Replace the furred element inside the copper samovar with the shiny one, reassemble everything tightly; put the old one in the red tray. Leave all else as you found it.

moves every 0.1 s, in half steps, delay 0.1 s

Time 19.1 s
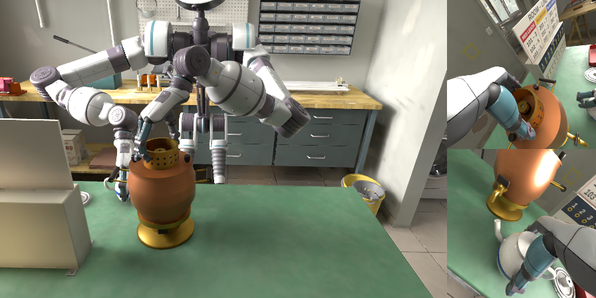C525 R414651485499600498514498401119t522483650i530633652m505636652e311579570 L454588439500600500560500580105t521505653i530373654m506386654e558589506

Rt500498499i500503497 Lt501468501i500520504m500510499
Ri500496502 Lt502455498i499528504m500515498
Lt501460498m500518498
R500490500i500497501 L500498500t501460497i499522502m500520498
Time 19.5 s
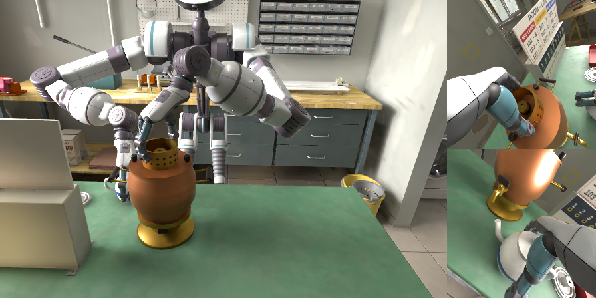C525 R414651485499600498514498401119t522476646i530643646m505640649e311579570 L454588439500600500560500580093t522498655i530382657m506385654e558589506

R500472500 L500494500m501520498
R500446500 L500484500t500460497i500520502
R500422500 L500468500
R500408500 L500448500e497464486
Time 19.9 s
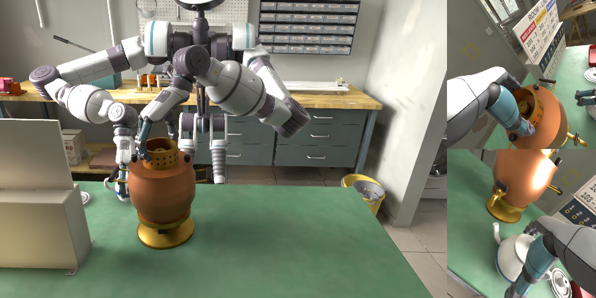C525 R414646485499600498514498401119t522476646i530640648m505640649e311577570 L454587439500600500560500580092t522498654i530384657m506386654e558589506

R498404500 L500430502
R500402502 L502428502
R500400502e498462488 L507444503
R500396500 L525464505
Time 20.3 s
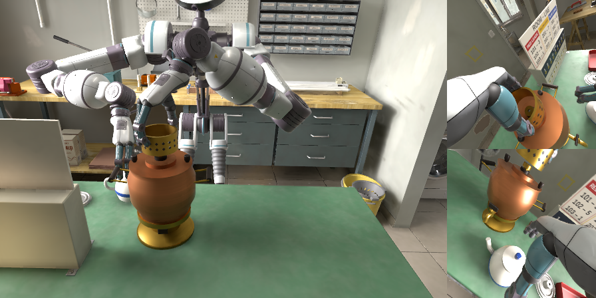C525 R414626485499600497514497401119t522476646i530640648m505640649e309571570 L454575439500600500560500580092t522498654i530384657m506386654e557581503

R502394498 L553474512
R510398490502502500500 L582482520
R524404477 L603486526
R538414458502502502500e538494417 L613490526
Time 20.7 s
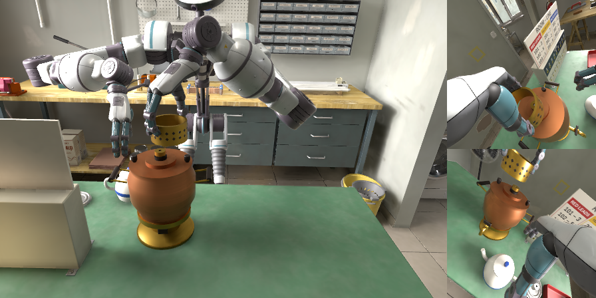C525 R414606484500600497514498401119t522476646i530640648m505640649e309564566 L463570441500600500560500580092t522498654i530384657m506386654e564580505

R553426440502502502500e553498398 L615494526
R563438428502502500500e564502389 L613502526
R566450422e569504394 L611512527
R568460421500502500500e575502397 L607528525
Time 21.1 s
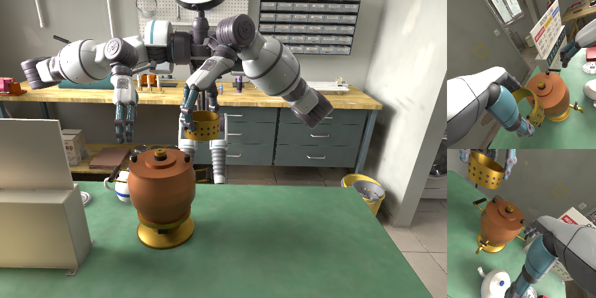C525 R424590474500600499512499401119t522476646i530640648m505640649e319563548 L486569447500600499560501580092t522498654i530384657m506386654e582582514

R572464420e579498405 L601542525
R572472420500502500500e578496413 L586568524
R571474418 L571584518
R568480421 L551600512
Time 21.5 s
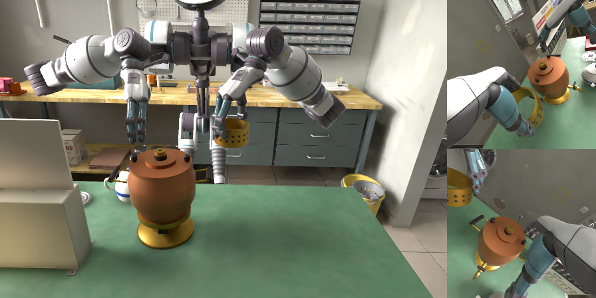C525 R438582457500600500511500401119t522476646i530640648m505640649e334563528 L507578452500600500560500580092t522498654i530384657m506386654e598588528

R565486426 L534606507
R553492438498502500500 L520612506
R536504456 L509612504
R518508476 L503612504
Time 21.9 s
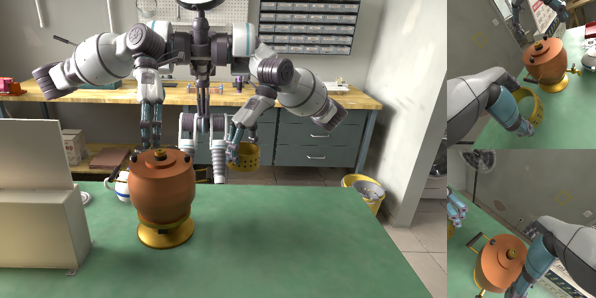C525 R452579442500600501511501401119t522476646i530640648m505640649e350562515 L515599454500600500560500580092t522498654i530384657m506386654e606597541

R506506491 L498608502e508536541
L496604503
R498502502500500498500 L498598502
L500594502
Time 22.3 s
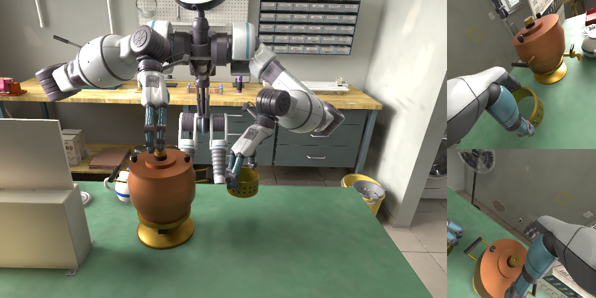C525 R454580439500600500510500401119t522476646i530640648m505640649e353563513 L515622454500600500560500580092t522498654i530384657m506386654e607605550

L502588502
L500574500
L500556500
L498534500t499459497i499518502
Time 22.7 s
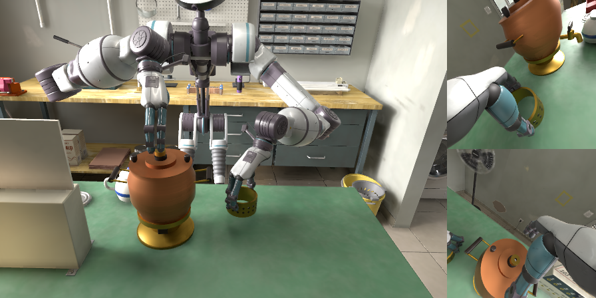C525 R454580439500600500510500401119t522476646i530640648m505640649e353563513 L515641454500600501560500580092t522498654i530384657m506386654e606612556

L498516502
hold
hold
L500496500
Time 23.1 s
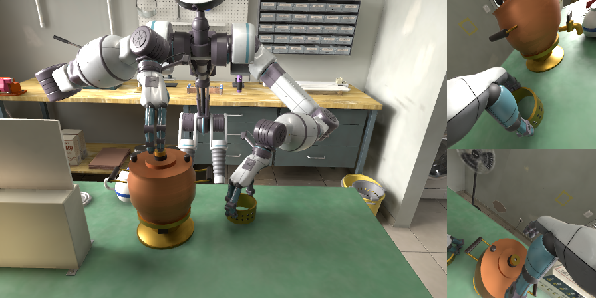C525 R454580439500600500510500401119t522476646i530640648m505640649e352563513 L515646454500600500560500580093t520498654i530384657m506386654e606613557

hold
Rt500501500i500499501m500497501 L500498500
Rt500504502i500495503m500494503 L502506500500500502500
Rt500508505i500492505m500491505 L502514500503500504500
Rt500510506i500490506m500490505 L502516500
Rt500509504i500489504m500489502 L500512500
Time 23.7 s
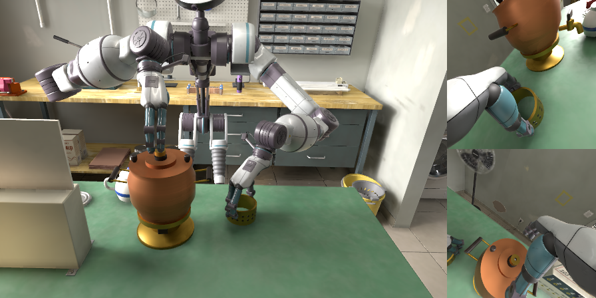C525 R454580439500600500510500401119t522480648i530636650m506635652e352563513 L515647454499600501560500580093t520498654i530384657m506386654e606614558

R500498500t500510503i500488503m500489501 L500508500
Rt500510502i500489501m500489500 L498506500
Ri500495499m500489500 Lt501460497
Rt499504500m500489500
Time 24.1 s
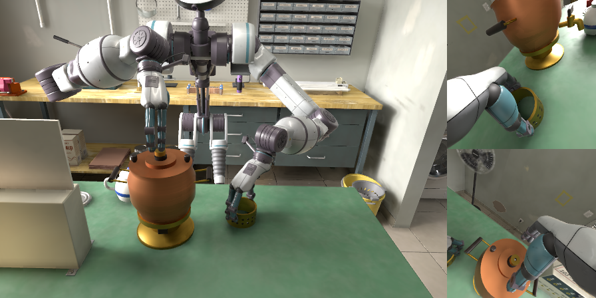C525 R454580439500600500510500401107t522492653i529618657m506621655e353563513 L515650454498600501560500580093t520498654i530384657m506386654e605615558

Rt499505500i500496499m500489500
Rt500508499i500493499m500489500
Rt500510500i500491500m500489500
Rt500510500i500490500m500489500
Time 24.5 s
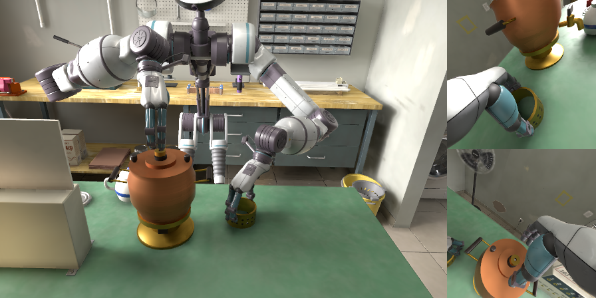C525 R454580439500600500510500401088t521500654i529612655m506606654e353563513 L515650454498600501560500580093t520498654i530384657m506386654e605615558

Rt500510500i501490500m500489500
Rt500511500i501489500m500495500
Rt500510500i500490500m500495500
Rt500510500i500495500
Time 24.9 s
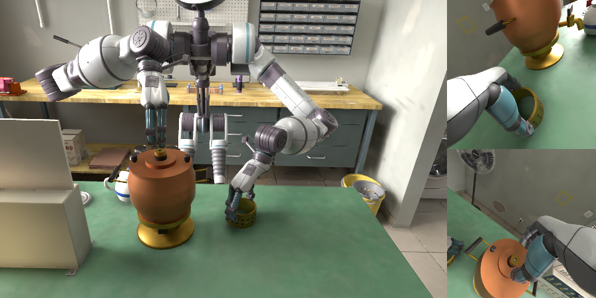C525 R454580439500600500510500401063t521513653i530599655m506594654e353563513 L515650454498600501560500580093t520498654i530384657m506386654e605615558

Rt500509500i500495500 Lt502459498i498518502m501519499
Rt501507499i500493499m500496499
Rt500499500i500499500m500499500
Rt500501500i499500500 L502502500t501471500i499513502m501513499
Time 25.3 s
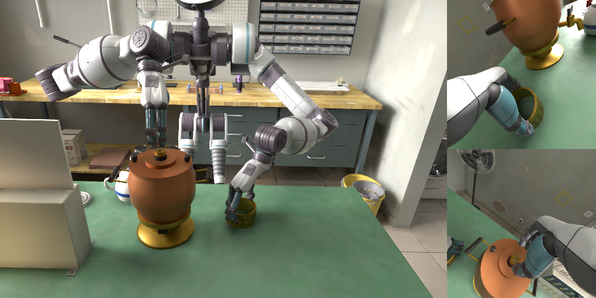C525 R454580439500600500510500401046t522524653i530591655m506590654e353563513 L515650454499600501560500580093t521498654i529383657m506386655e605615558

Ri500501500m500502500 Lt500492501i500504501m500504500
Rm500501500 Lt499500500i500501500m500499500
Lt499500500i500501500
Lt500499500i499500500m500499500
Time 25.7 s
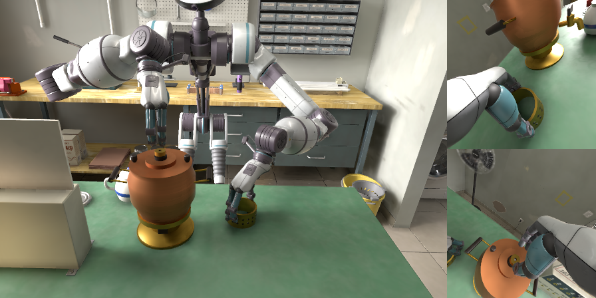C525 R454580439500600500510500401045t522525653i530590654m506591654e353563513 L515650454498600501560500580097t521501654i530382657m506385655e606615558

Lt500499501i500499500m500499500
Lt500501501i500499500m500496500
Lt501506500i500496499m500492500
Lt501507499i500492498m500490500
Lt501507498i500490497
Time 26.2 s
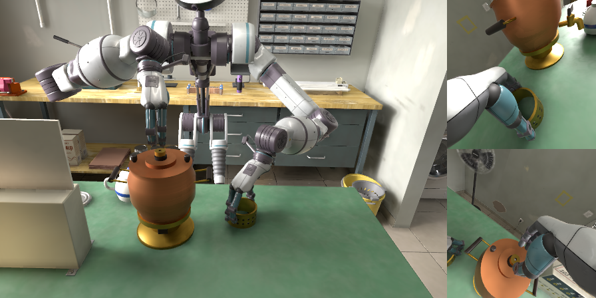C525 R454580439500600500510500401045t522525653i530590654m506591654e353563513 L515650454499600501560500580107t521506654i530378656m506379655e605615558

R500504500 L498494500t500503499i500494498
R500520500 L498476500
R500538500e495512505 L500458498
R500544500 L502444487496500503500
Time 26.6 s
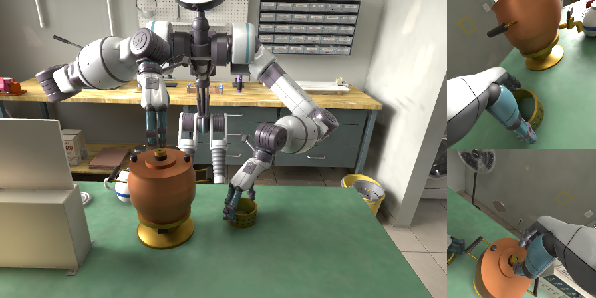C525 R454583439500600500510500401045t522525653i530590654m506591654e352564513 L515647454499600501561500580117t521510653i530371654m505374655e605614558

R500536498 L502438471495502503500i500501500
R500526500 L506434448491504508500i500502501
R500522500 L508434427488506511500i500502501
L507438413486506513500i500502501
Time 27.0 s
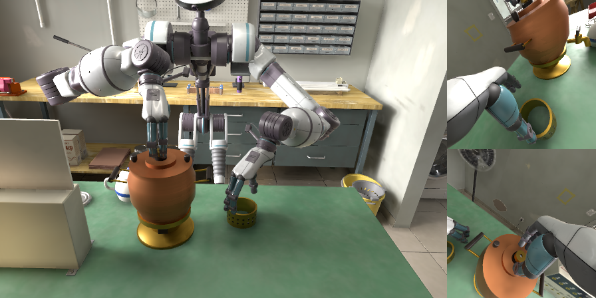C525 R454590439500600500510500401045t522525653i530590654m506591654e351567514 L516635447495600497562506578117t521510653i530372654m506374655e605611553

L502438406482506514500
L490438408483506516500
L476436413481506516500
L460434420481508516500e458492451
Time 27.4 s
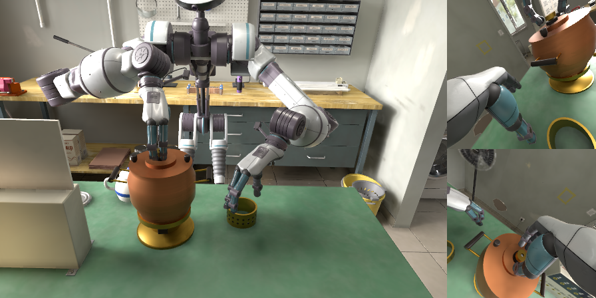C525 R454591439500600500510500401045t522525653i530590654m506591654e351568515 L515621428484598487564520574116t521510653i530373655m506374655e600609545

L447438427480508514500e453492450
L437438431480506514500
L430440436481506516500
L429442443480506514500
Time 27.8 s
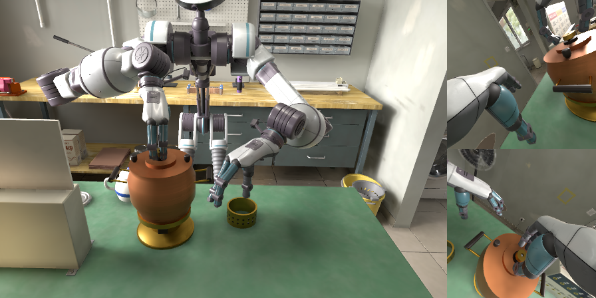C525 R454591439500600500510500401045t522525653i530590654m506591654e351568515 L503608412473593475565536567116t521510653i530373655m506374655e590607534

L433448450482506514500
L446458464486504511500
R500500500 L460472475491502508500
L481486487495500503500
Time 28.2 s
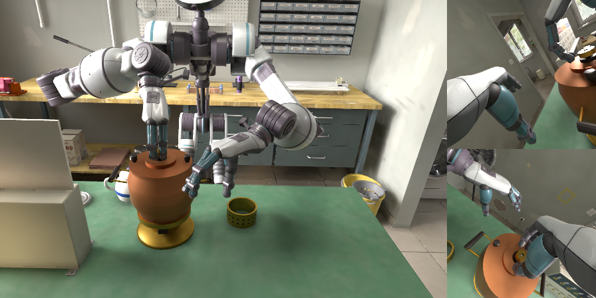C525 R454591439500600500510500401045t522525653i530590654m506591654e351568515 L491598403464588467564548560116t521510653i530373655m506374655e579607526

hold
hold
hold
hold
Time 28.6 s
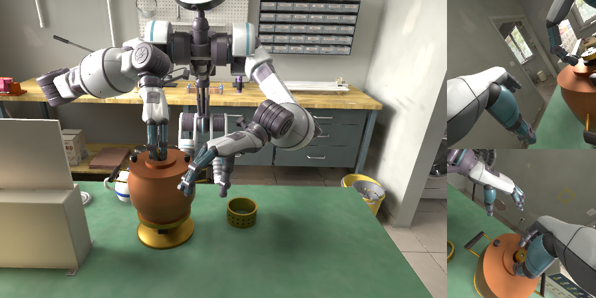C525 R454591439500600500510500401045t522525653i530590654m506591654e351568515 L489597402464587466564550559116t521510653i530373655m506374655e577607524

hold
Rt500504500i500497500m500497500
Rt500505500i500496500m500495500
Rt500505500i500496500
Rt500504500i500496500m500495500
Rt500504500i500496500m500495500
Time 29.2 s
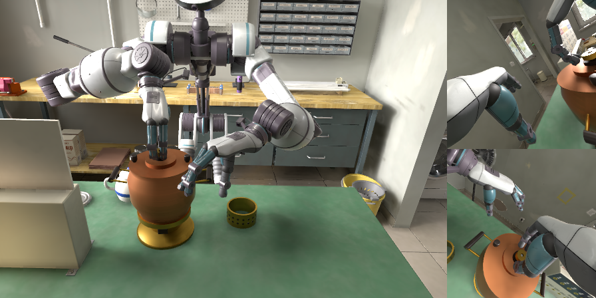C525 R454591439500600500510500401037t522530653i530586654m506586654e351568515 L489597402464587466563550559116t521510653i530373655m506374655e577607525

Rt500504500i500496500m500495500
Rt500504500i500496500m500495500
Rt499499500i500496500m500495500
Ri500496500m500495500
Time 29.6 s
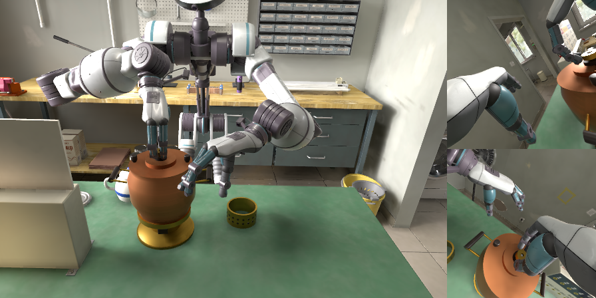C525 R454591439500600500510500401028t522533653i530582654m506580654e351568515 L489597402464587466563550559116t521510653i530373655m506374655e577607525

Ri500496500m500495500
Ri500495500m500501500
Rt500506499i500498499m500498499
Rt501517496i500492497m500495498
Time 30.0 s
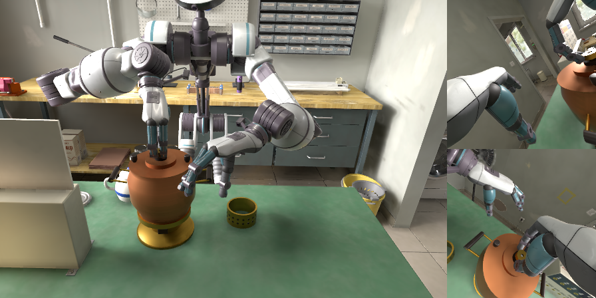C525 R454591439500600500510500401026t521531653i530577655m506577655e351568515 L489597402464587466563550559116t521510653i530373655m506374655e577607525

Rt502520495i500490496m500493498
R500500500500490500500
R500500500500472500500i499489497
R498500502500448500500m501493497
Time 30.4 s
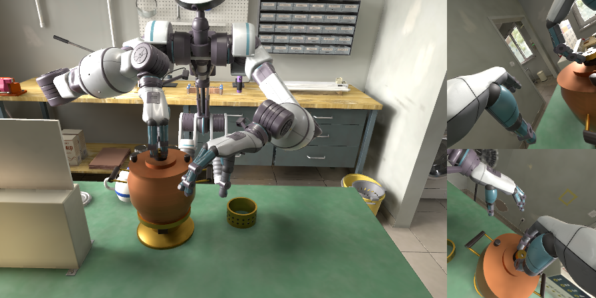C525 R454591439500600500515500401022t522534653i530576654m505576654e351568515 L489597402464587466563550559116t521510653i530373655m506374655e577607525

R498500502500428500500t501519495i499489497
R498500502500416500500t502521494i500487496m501492497e471498520
R496500503500412498500t502524493i500485495m500491497
R496500503502412498500t502525492m500491496
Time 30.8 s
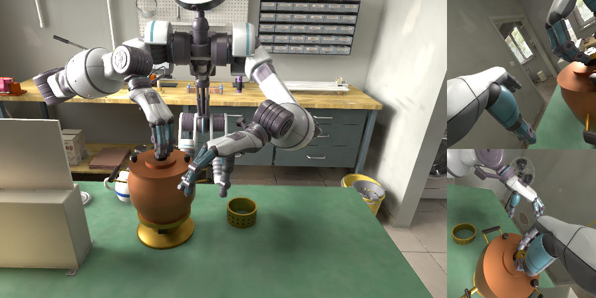C525 R454591440499600500561500421021t521535653i530576654m506576654e346568519 L489597402464587466563550559116t521510653i530373655m506374655e577607524

R496500501502412498500 L500498500
R496500501502412500500m501490496
R496498501500412500500
R498498500500432500500
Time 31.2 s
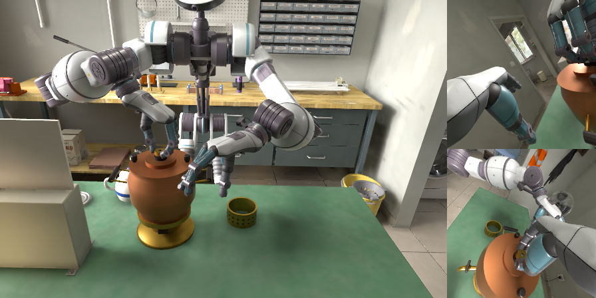C525 R454591440500600500596500470021t521536653i530576654m505577655e348569518 L489597402464587466563550559116t521510653i530373655m506374655e577607524

R500498500502466500500
hold
Rt502520494i499487495m501491496
R500498500500500500500t501516496i499490497m500492497
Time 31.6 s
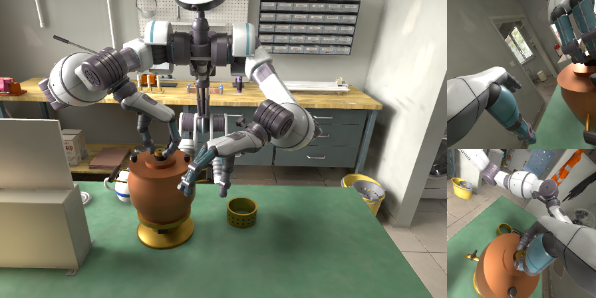C525 R453591440500600500600500493021t521536653i530576654m506577655e353570514 L489597402464587466563550559116t521510653i530373655m506374655e577607524

hold
Rt501512497i500493498m500495498
Rt500504499i500498499m501499499
Rt500500499i500500499m501500500
Rt500500499i500501500m500501500
Rt501500500
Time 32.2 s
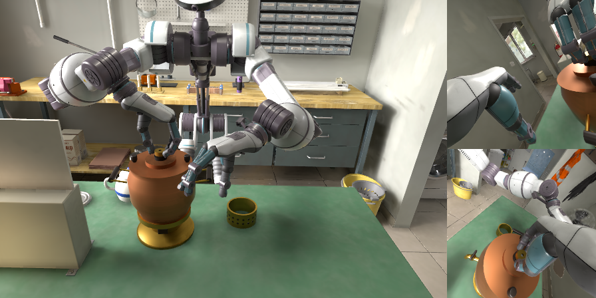C525 R453591440500600500600500493024t521533653i530578654m506578655e353570514 L489597402464587466563550559116t521510653i530373655m506374655e577607524

Rt500499500i500501500m500501500
Rt500497500i500503500m500503500
Rt500494500i500509500m500510499
Rt500492500i500511500m500512499
Rm500508500
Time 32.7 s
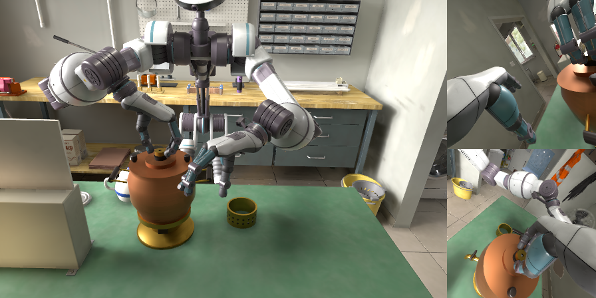C525 R453590440500600500600500493036t521529653i530584654m506585654e353570514 L489597402464587466563550559116t521510653i530373655m506374655e577607524

Rt500498500
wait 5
R502498498500500498500
R507496495500500488500
R514496487498504480500
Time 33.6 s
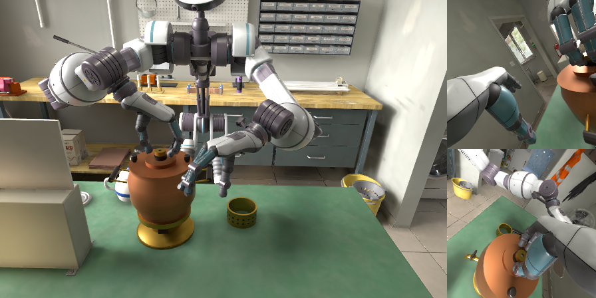C525 R454590440501600500600499493045t521525653i530590654m506591655e353570514 L489597402464587466563550559116t521510653i530373655m506374655e577607524

R518498468499516484500e502510502
R525500452498528492500e513496491
R542498457500536498500
R553502477500538500500t500503500
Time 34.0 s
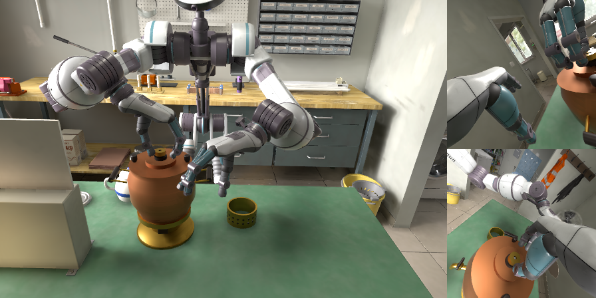C525 R457589434511599499598489483047t521523653i530590654m506590655e354572514 L488597402464587466564550559116t521510653i530373655m506374655e577607524

R548500507498538500500
R533498530498538500500t502503501
R505498548498538500500t503501501
R479500547500538498500
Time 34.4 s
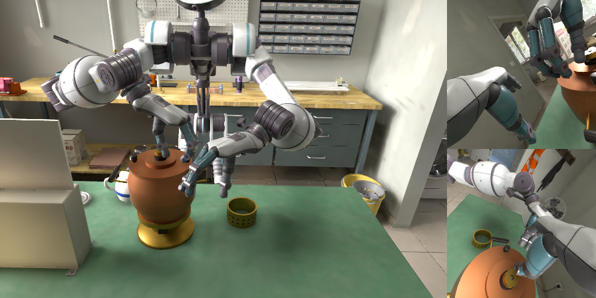C525 R466590433509600496590490458043t520527653i530590654m506590655e355571513 L489597401464587466563550559116t521510653i530373655m506374655e577607525

R453500530500538498500t502497500
R440502504500538500500e450490536
R442502475500536500500t499496500e466486523
R454502454500536500500t496497500
